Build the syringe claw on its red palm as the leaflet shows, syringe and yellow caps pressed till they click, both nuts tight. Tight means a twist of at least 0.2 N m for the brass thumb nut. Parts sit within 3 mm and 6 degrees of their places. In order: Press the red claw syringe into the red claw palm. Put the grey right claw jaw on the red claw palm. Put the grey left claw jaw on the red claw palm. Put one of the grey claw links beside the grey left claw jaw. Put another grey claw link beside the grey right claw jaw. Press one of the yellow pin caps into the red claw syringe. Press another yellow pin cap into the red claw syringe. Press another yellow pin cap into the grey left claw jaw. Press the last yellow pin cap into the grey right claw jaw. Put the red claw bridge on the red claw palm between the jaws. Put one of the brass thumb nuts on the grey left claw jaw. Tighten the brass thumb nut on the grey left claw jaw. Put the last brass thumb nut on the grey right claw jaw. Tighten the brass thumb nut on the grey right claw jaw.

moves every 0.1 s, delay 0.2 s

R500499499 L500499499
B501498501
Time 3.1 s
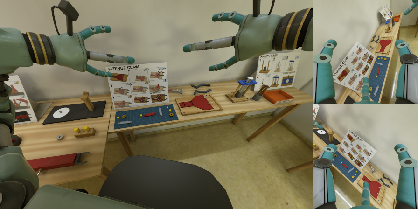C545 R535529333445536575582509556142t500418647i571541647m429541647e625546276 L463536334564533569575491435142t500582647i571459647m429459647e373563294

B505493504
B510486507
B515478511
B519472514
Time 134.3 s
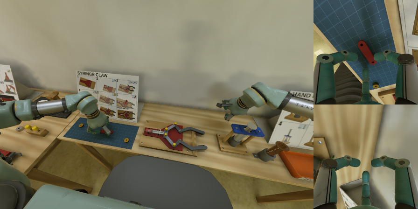C545 R601619347515589542554457572029t500478633i519511632m481511633e632557265 L420644328500600500510500599042t500529633i525486633m475486633e368564286

L500507499
hold
hold
L500499499t500502500i498501499m502501499
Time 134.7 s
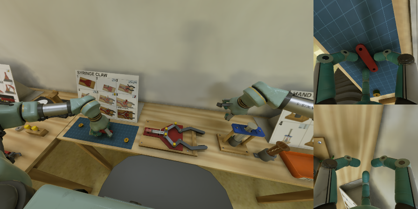C545 R600619347515589542554457572029t500478633i519511632m481511633e632556265 L420649328500600500509500600042t500529633i525486633m475486633e369565287

Lt500498499i493504497m507504497
Lt500494497i488506494m512507494
Lt500495498i492504497m508504497
Li497501500m503501500
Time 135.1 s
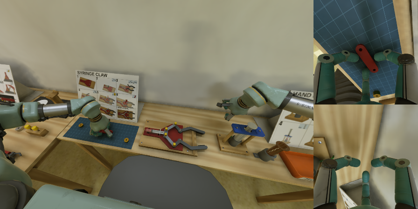C545 R601619347515589542554457572029t500478633i519511632m481511633e632556265 L420649328500600500509500600032t500528632i519489630m481489630e369565287

Lt500502502i500500504m496498504
Li500501504
L500499499i499501502
L500500499i497502501
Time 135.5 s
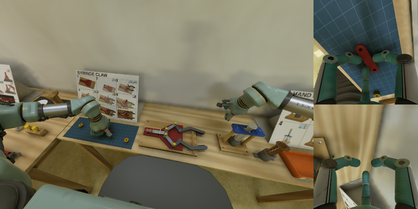C545 R600619347515589542554457572029t500478633i519511632m481511633e632556265 L420649328500600500509500600029t500527632i516490632m481489632e369565287

Li496503500
Li496503500
L500499499i496503500
Lt500496499i499501499m502501499
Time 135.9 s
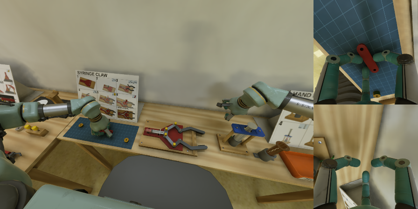C545 R600619347515589542554457572029t500478633i519511632m481511633e632556265 L420649328500600500509500600027t500527633i513492633m480489632e369565287

Lt500493498i497502497m505503498
hold
Li496503497
Li497505497
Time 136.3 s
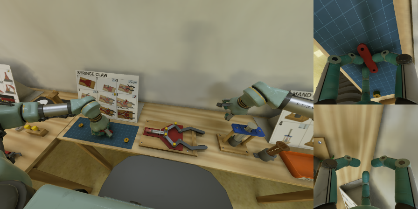C545 R601619347515589542554457572029t500478633i519511632m481511633e632556265 L420649328500600500509500600023t500525632i511492632m483490631e369565287

hold
hold
L501487499
L504475498501502500500
L517469497504507499500
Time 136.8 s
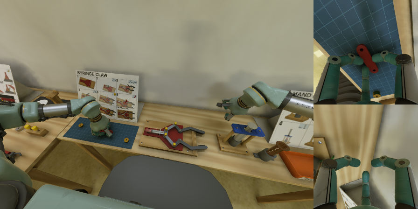C545 R600619347515589542554457572029t500478633i519511632m481511633e632556265 L420649328500600500509500600022t500524632i511492632m484490631e368565287

L530474496507513499500
L539479495509517500500
L542482495510518500500i498506498m501501500
L542483495511518500500
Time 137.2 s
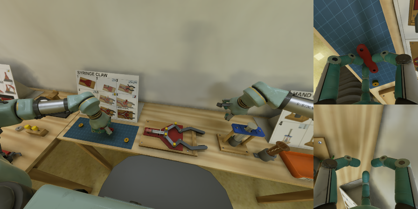C545 R601619347515589542554457572029t500478633i519511632m481511633e632556265 L427639328501600506520494598022t500524632i511492632m484490631e370562289

L542483495511518501500e520495526
L542484494510518502500e525494530
L543485494509518502500e528493532
L544488494508519501500
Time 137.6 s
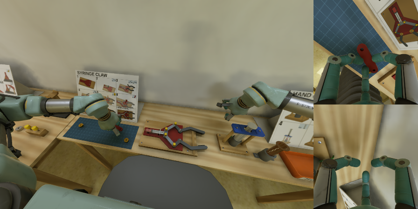C545 R600619347515589542554457572029t500478633i519511632m481511633e632556265 L443633327502598520543481588022t500524632i511492633m485490632e377561298

L544490495508519501500
L545492495507520501500
L546495494505520501500
L547497494504521501500
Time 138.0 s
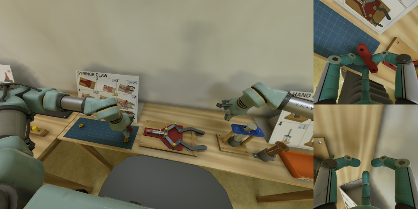C545 R600619347515589542554457572029t500478633i519511632m481511633e632557265 L460629325506595529564473572022t500524632i511492633m485490632e389560310

L547498495504520501500
L547499495504520501500
L547499495503520502500e547497521
L546499495501520503500e548492519
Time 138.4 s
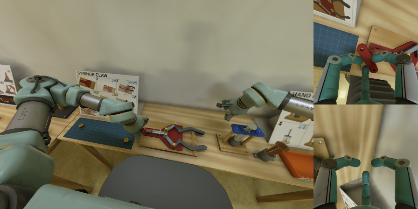C545 R600619347515589542554457572029t500478633i519511632m481511633e632556265 L478628324513594532581471551022t500524632i511492633m485490632e405560320

L546498496499520505500e550491516
L544498496496519507500e549493514
L542497497495518508500i498506497m499501500
L539498496493517509500
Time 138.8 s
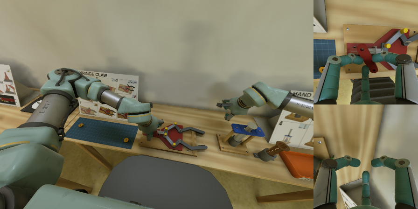C545 R600619347515589542554457572029t500478633i519511632m481511633e632556265 L496628323516594529593476528022t500524632i511492633m485490632e424556327

L538499497492516509500
L536498497491515508500
L534498497492515507500
L531498497493514505500
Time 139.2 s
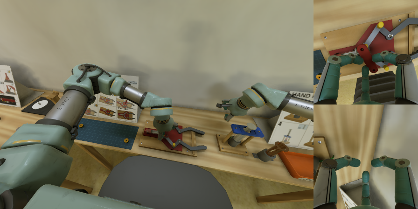C545 R600620347515589542554457572029t500478633i519511632m481511633e632557265 L511629322509598516599490508022t500524632i511492633m484490632e442554329

L528498497493512504500
L523500498494510504500
L519503498495509503500
L512509499497506502500
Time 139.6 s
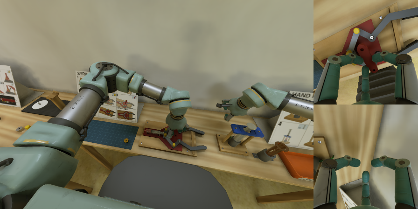C545 R600620347515589542554457572029t500478633i519511632m481511633e632557265 L523629320504600505600497491022t500524632i511492633m484490632e455553329

L507512499498503501500
L502511499
L500508499500501500500
hold
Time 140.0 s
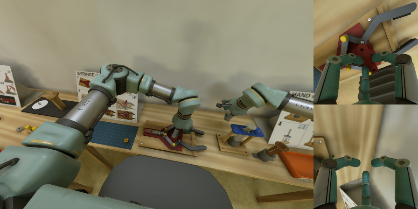C545 R600620347515589542554457572029t500478633i519511632m481511633e631557265 L528632320501600501599499484022t500524632i511492633m484490632e460556328

hold
hold
hold
hold
L498499499
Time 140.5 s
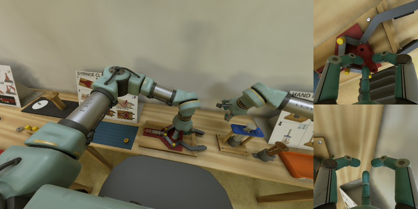C545 R600620347515589542554457572029t500478633i519511632m481511633e631557265 L528634320501600501599499483022t500524632i511492633m484490632e460557328

L497499499
hold
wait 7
L499501500500497502500
L499505500499495505500
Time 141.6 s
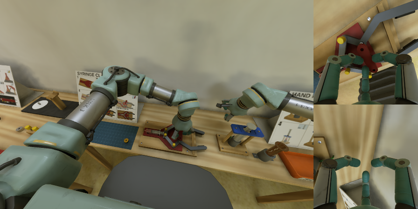C545 R600620347515589542554457572029t500478633i519511632m481511633e632557265 L528634320501600501599499483022t500524632i511492633m484490632e460557328

L498508500499495505500
L499508500500496504500
L498507500
L499505499
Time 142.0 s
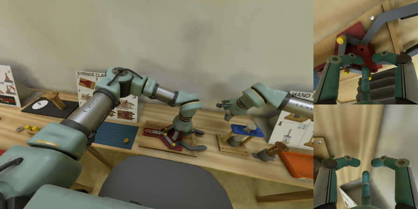C545 R600620347515589542554457572029t500478633i519511632m481511633e631557265 L527637321495600500599505489022t500524632i511492633m484490632e463558328

hold
L499500499
hold
hold
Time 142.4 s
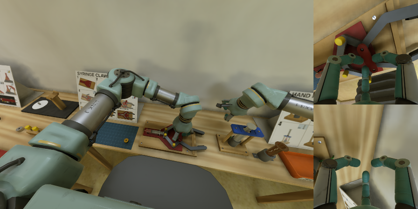C545 R600620347515589542554457572029t500478633i519511632m481511633e632557265 L527639321494600500599506490022t500524632i511492632m484490632e464559327

L499503499
L499506499
L499506499
L499503499t500497499i498504498
Lt500499500i499501500
Lt500501500i501500500m499500500
